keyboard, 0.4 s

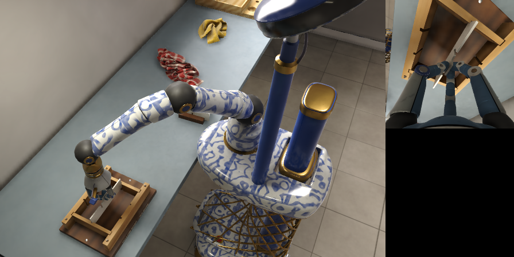R -321 1122 656, 2 100 -2, -89 2 46, 0, tips 0 -9 146, 5 5 146, -5 5 146. Base. Camera 1232, 0 76 65, 100 1 0

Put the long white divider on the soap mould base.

> d1 f10 z34
